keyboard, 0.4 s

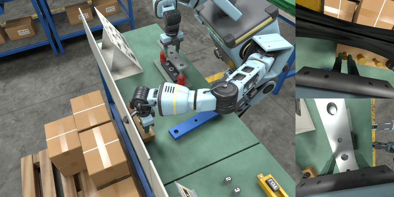R 74 797 1041, 0 100 0, 92 0 39, 56. L -72 895 626, 0 100 0, -39 0 92, 17. Base. Camera 1811, -5 74 67, 100 7 0

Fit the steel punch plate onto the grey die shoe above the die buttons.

R> d1 f41 w1 x10 L> x16
